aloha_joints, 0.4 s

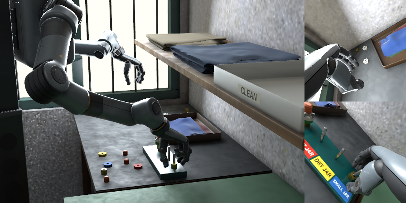R joints -39 50 -11 119 12 -34 36, 351 -385 46, 0 -1 -100, 100 -2 0, 41, tips 17 18 124, 26 76 124, 6 76 124, -13 40 67. L joints 14 60 -40 123 22 -62 56, 533 211 189, 4 -1 -100, -100 8 -4, 35, tips 17 -21 124, 26 -72 125, 6 -73 124, -15 -73 121. Torso joints 722. Base. Camera -443 -1588 633, 49 83 -26, 86 -51 -1
[0.247, 1.051, -0.693, 2.154, 0.375, -1.090, 0.983, 0.37, 0.017, -0.021, 0.124, 0.026, -0.072, 0.125, 0.006, -0.073, 0.124, -0.015, -0.073, 0.121, -0.676, 0.881, -0.189, 2.083, 0.214, -0.595, 0.622, 0.43, 0.017, 0.018, 0.124, 0.026, 0.076, 0.124, 0.006, 0.076, 0.124, -0.013, 0.040, 0.067, 0.722, 0.000, 0.000, 0.000]

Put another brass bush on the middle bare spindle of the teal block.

[0.247, 1.051, -0.693, 2.155, 0.375, -1.090, 0.983, 0.37, 0.017, -0.021, 0.124, 0.026, -0.072, 0.125, 0.006, -0.072, 0.124, -0.015, -0.073, 0.121, -0.734, 0.939, -0.121, 2.183, 0.267, -0.631, 0.638, 0.43, 0.017, 0.018, 0.124, 0.026, 0.076, 0.124, 0.006, 0.077, 0.124, -0.013, 0.040, 0.067, 0.722, 0.000, 0.000, 0.000]
